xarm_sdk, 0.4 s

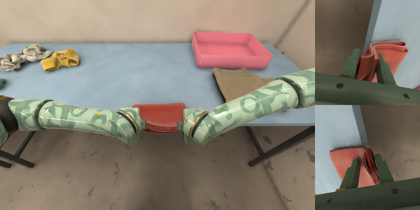R 458 -114 24, 53 -2 -85, -85 -1 -53, 31. L 462 85 22, 52 2 -86, 86 0 52, 32. Base. Head 0 50. Camera 178 0 486, 64 0 -77, 0 -100 0
right.set_servo_cartesian([457.9, -114.0, 24.0, -147.9, -1.1, -89.9])
right.set_gripper_position(237)
left.set_servo_cartesian([461.9, 85.2, 22.1, 148.8, -0.9, 90.4])
left.set_gripper_position(245)
base.move(0.0, 0.0, 0.0)
head.move(-0.1, 50.0)

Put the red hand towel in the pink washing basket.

right.set_servo_cartesian([458.6, -114.6, 27.0, -158.6, -1.1, -89.6])
left.set_servo_cartesian([461.8, 84.3, 25.4, 159.4, -0.5, 90.3])
left.set_gripper_position(241)
base.move(-0.2, 0.0, 0.0)
